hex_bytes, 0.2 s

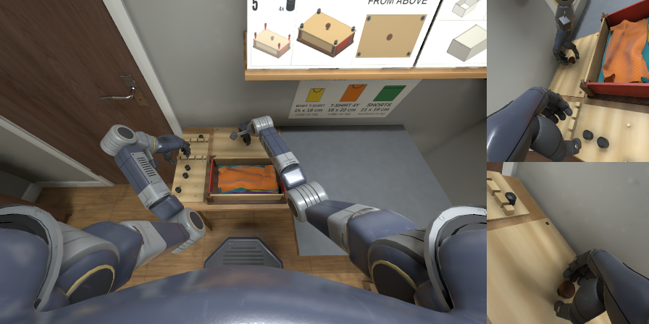R 9 694 526, 1 100 0, -39 0 92, 41, tips 15 19 124, 21 74 125, 3 75 126, -13 75 122, -28 77 109. L -249 597 359, 0 100 0, -72 0 -70, 40, tips 15 -20 125, 21 -74 125, 4 -74 125, -13 -75 122, -28 -77 109. Base. Head 0 60. Camera 724, 0 87 50, 100 0 0

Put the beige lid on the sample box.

800800800800800800AE37FB8468027FA7BC80080D7AE7F48007BF80180C7D580180080080080080080095C800800800800800800800800800800800800800800800800800800800800
